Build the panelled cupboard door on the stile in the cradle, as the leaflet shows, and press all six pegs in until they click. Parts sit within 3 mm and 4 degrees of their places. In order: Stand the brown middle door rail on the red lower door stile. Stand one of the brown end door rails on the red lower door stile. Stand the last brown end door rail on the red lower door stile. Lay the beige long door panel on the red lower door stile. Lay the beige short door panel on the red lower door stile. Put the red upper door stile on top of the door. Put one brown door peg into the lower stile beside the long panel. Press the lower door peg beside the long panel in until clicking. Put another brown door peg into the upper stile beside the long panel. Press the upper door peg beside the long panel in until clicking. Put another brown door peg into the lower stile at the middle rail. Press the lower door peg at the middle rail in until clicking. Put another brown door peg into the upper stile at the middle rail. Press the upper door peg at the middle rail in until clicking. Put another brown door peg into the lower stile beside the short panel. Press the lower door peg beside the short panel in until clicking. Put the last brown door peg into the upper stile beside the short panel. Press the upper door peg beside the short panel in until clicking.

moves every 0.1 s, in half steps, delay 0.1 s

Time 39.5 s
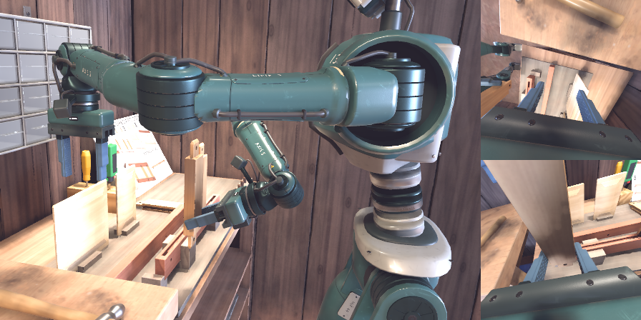C514 R482582450411541519521500598050e507523501 L433557433500600499402500520063e484510379

hold
hold
hold
R469498510
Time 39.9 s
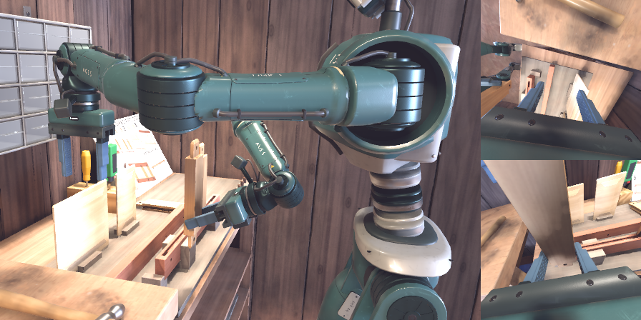C514 R482582451411541519521500598050e508523501 L433557433500600499402500520063e484510379

R439498521500498500500
R429498521
R439500512501500502500
R463512506
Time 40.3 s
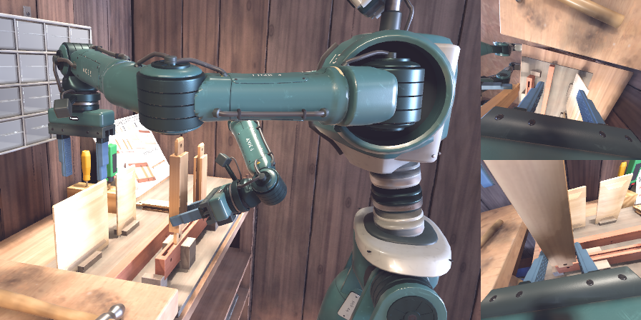C514 R472581454411541519520500598050e507520506 L433557433500600499402500520063e484510379

R487526500
R500524500
R503512500
hold
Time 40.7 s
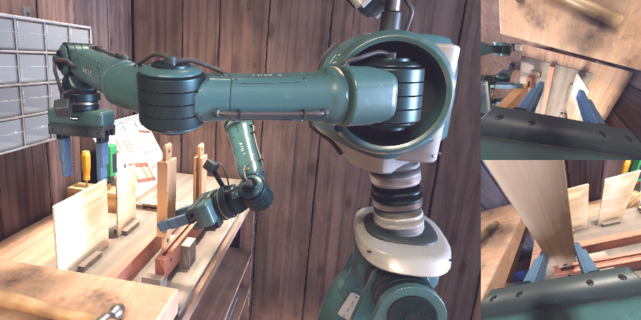C514 R467585454411540519521499598050e507522505 L433557433500600499402500520063e484510379

R500500500
hold
hold
R501506502
R500514503499502498500e504518505
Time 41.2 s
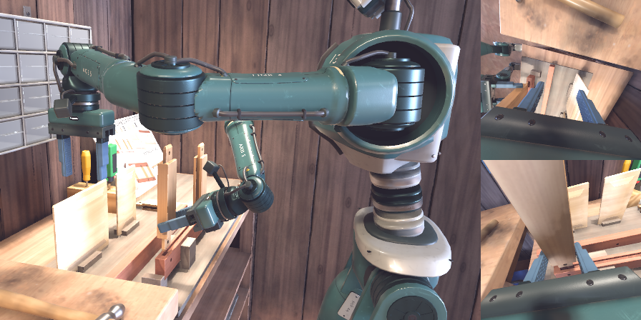C514 R467586454411540519521499598050e507522505 L433557433500600499402500520063e484510379

R498522501e506528508
R500524500e508530506
R502516499
hold
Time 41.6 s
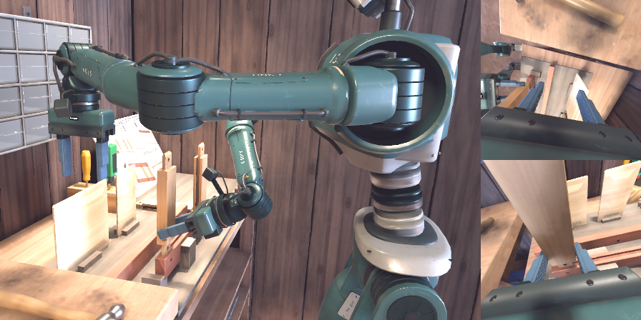C514 R467590455411541520522500598050e508527506 L433557433500600499402500520063e484510379

R502506499
hold
R502500499
R502510499
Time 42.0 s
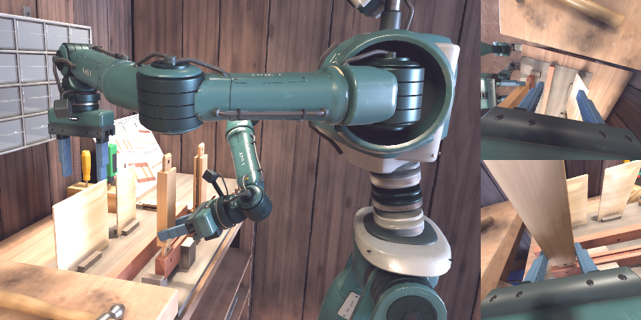C514 R467591455411541520522500598050e509528506 L433557433500600499402501520063e484510379

R502524499e507526502
R502532499e512540508
R502530499e512534505
R502520499
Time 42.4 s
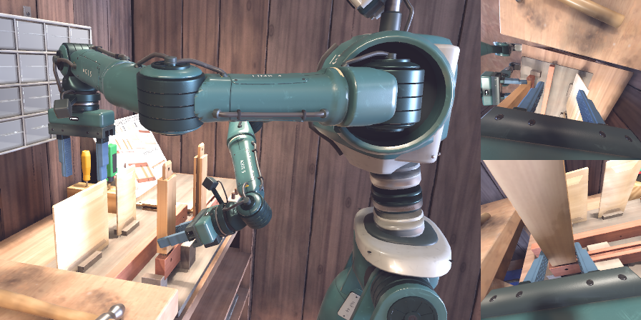C514 R467595455411541520522499598050e510532507 L433557433500600499402500520063e484510379

hold
hold
hold
R502504499499500498514
hold
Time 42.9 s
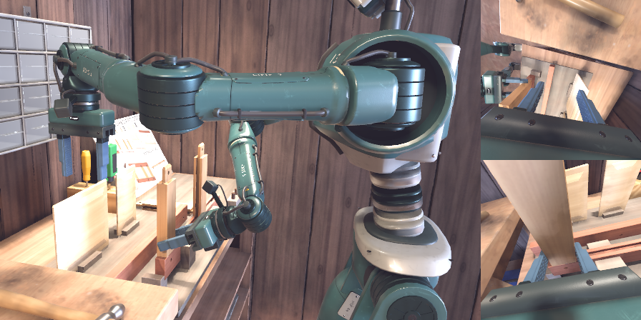C514 R467597455411541520522499598050e511534507 L433557433500600499402500520063e484510379

hold
hold
hold
hold
R533502493500500497500
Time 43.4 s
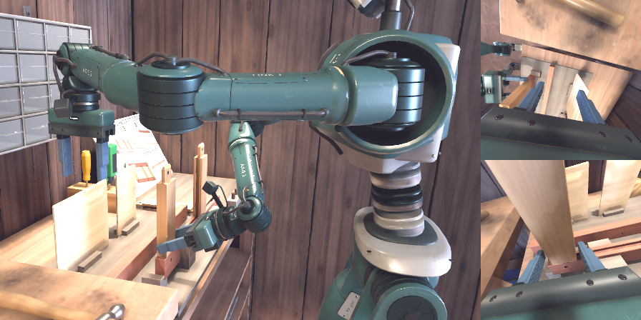C514 R467597454411541520522500598064e511535507 L433557433500600499402500520063e484510379

R566502488499500493500
R569502491497500484500
R552504500495500473500
R537504513494500465500
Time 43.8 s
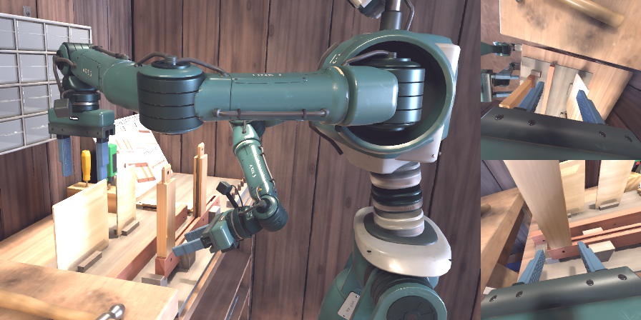C514 R477598453414547519521500598064e512536507 L433557433500600499402500520063e484510379

R525500523493500464500
R513498534493500464500
R504496539493498464500
R495494546494498465500
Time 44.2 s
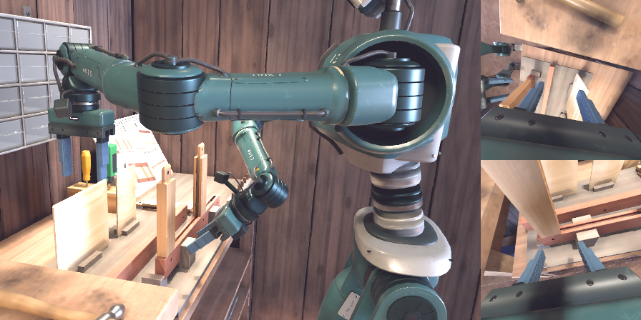C514 R483598457429569516521499598064e511533517 L433557433500600499402500520063e484510379

R489492552494500465500
R483492554493500464500
R480490554493500464500
R477490554494500465500
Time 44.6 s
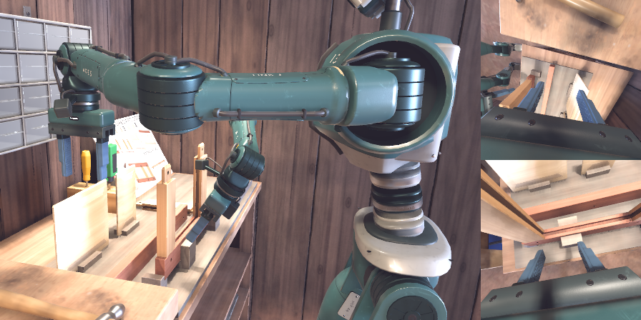C514 R481596468449585512519498598064e513526533 L433557433500600499402500520063e484510379

R473488552496502464500
R470488552496502464500
R469488550496502464500
R467486551496502464500
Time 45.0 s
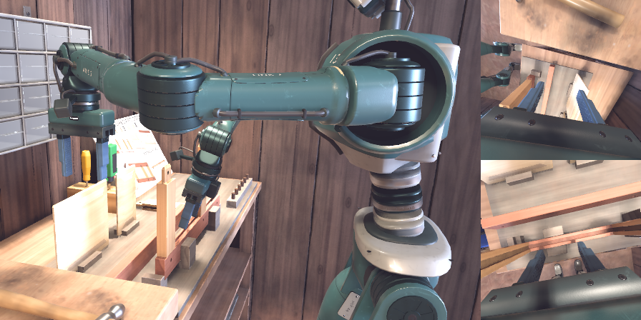C514 R476594479474596508520497598064e515520542 L433557433500600499402500520063e484510379

R467484551496502464500
R473484555494502465500
R478484558494502465500
R486482567491502465500
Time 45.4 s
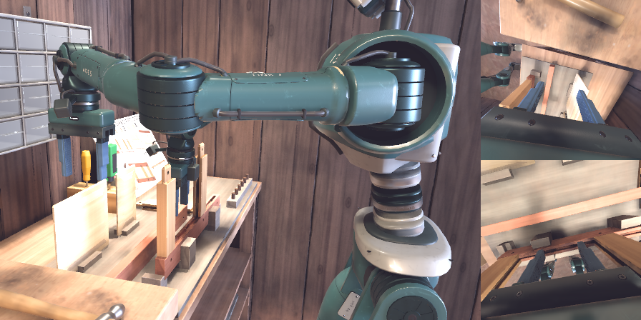C514 R469590490500600505520496598064e516518544 L433557433500600499402500520063e484510379

R493482572490502467500
R505482580490500467500
R513480583488500468500
R515482574489500472500
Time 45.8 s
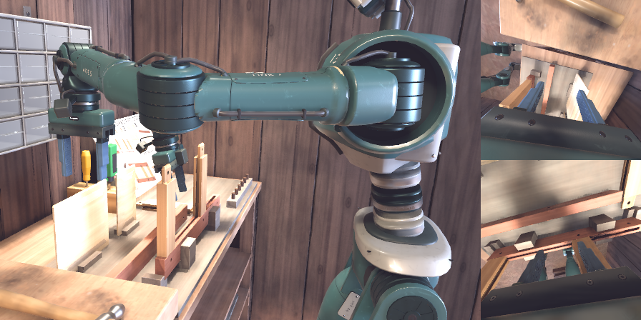C514 R467586506525597497520498598064e517518545 L433557433500600499402500520063e484510379

R513486555492500478500e498492501
R506492529e496494498
R501496510500500497500
hold
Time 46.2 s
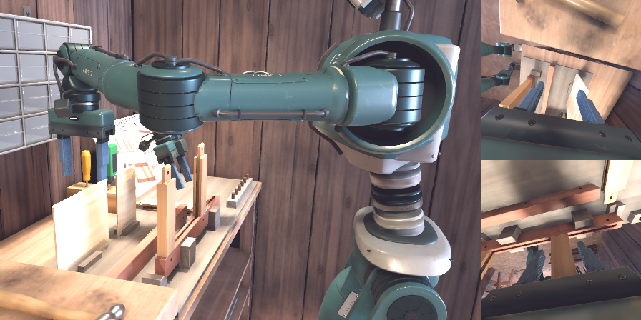C514 R470583518540591491520501598064e517518547 L433557433500600499402500520063e484510379

hold
hold
B502496500
B505491500
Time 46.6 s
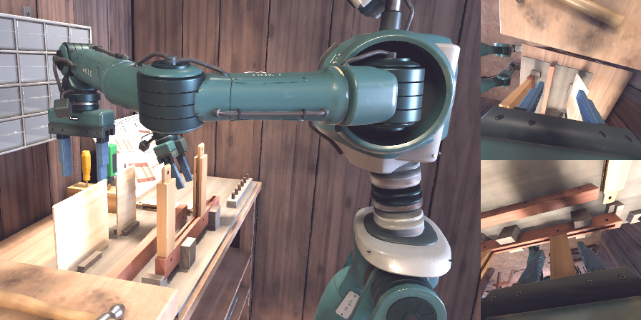C514 R470583518540591491520501598064e518518547 L433557433500600499402500520063e484510379

B509484500
B512478500
B515473499
B517470499
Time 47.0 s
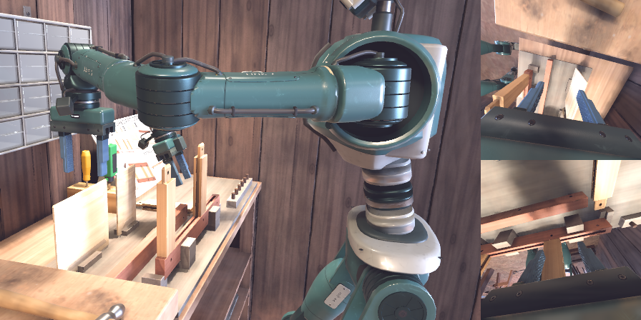C514 R467583526540591492520500598064e515518554 L431557441500600499402500520063e482510386

B519467499
B520465500
B520465500
B519467500
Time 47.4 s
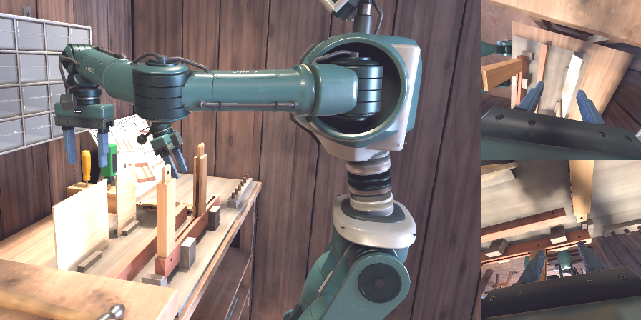C514 R462583542540591491520501598064e511518569 L426557457500600499402500520063e477510401

B517469499
B515473499
B513477500
B510483500
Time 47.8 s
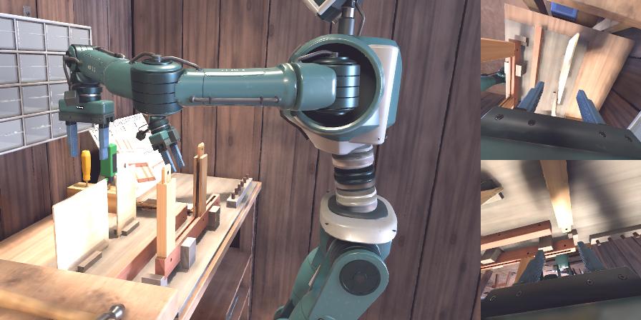C514 R458583557540591491520501598064e506518584 L421557472500600499402501520063e472510416

B506489500
hold
hold
hold
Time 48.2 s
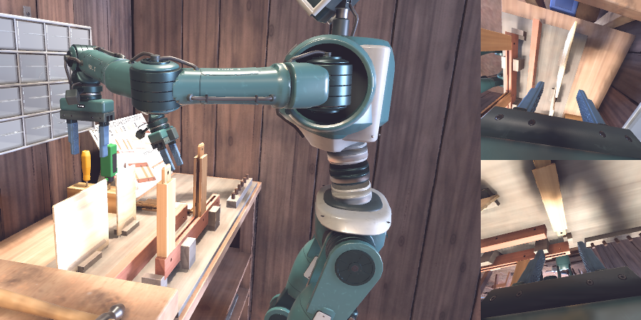C514 R456583561540591491520501598064e504518590 L420557476500600499402501520063e470510422

hold
hold
R516536497
R532572491
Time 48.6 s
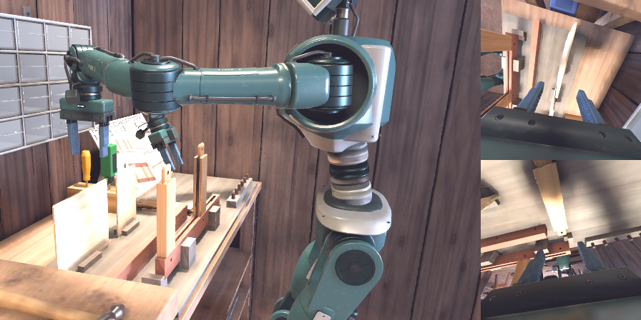C514 R457584560540591491520501598064e504518589 L420557476500600499402500520063e471510422

R538590492
R529586494
R519572497
R506554498e498522486
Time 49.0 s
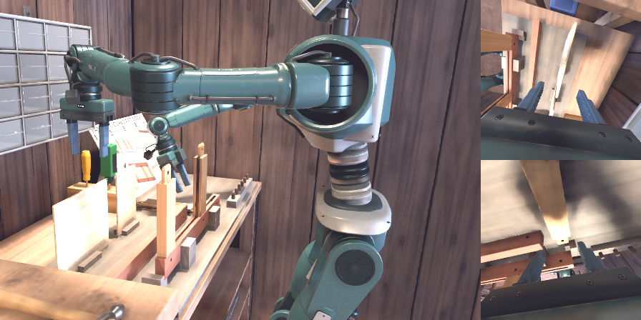C514 R463602559540591491520500598064e507527591 L420557476500600499402500520063e471510422

R500532500
R500514500
hold
hold
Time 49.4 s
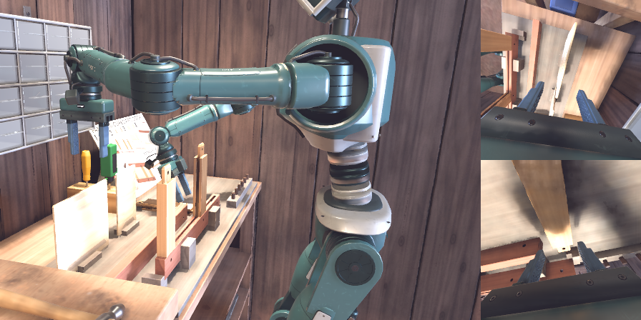C514 R464608559540591491520501598064e507530589 L420557476500600499402500520063e471510422

hold
R498532501499500498500
R500560503
R503556500
R500532500
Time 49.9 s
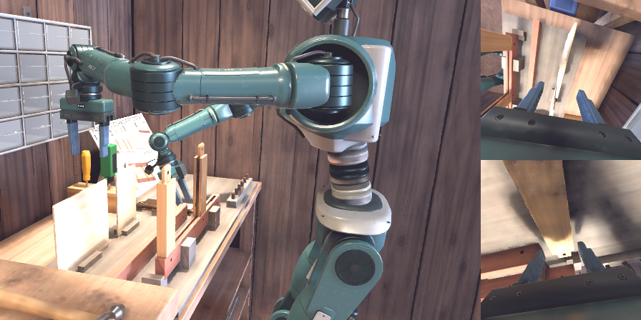C514 R464615559541591491520501598064e507534585 L420557476500600499402500520063e471510422

R499516498
R500508500
hold
hold
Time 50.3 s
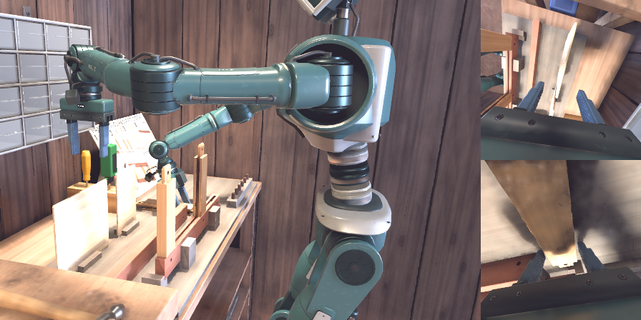C514 R464619559541591491520501598064e507537583 L420557476500600499402500520063e471510422

hold
R500500500500500500460
R498500501500500500460
R500500500500500500460
R499500498500500500460
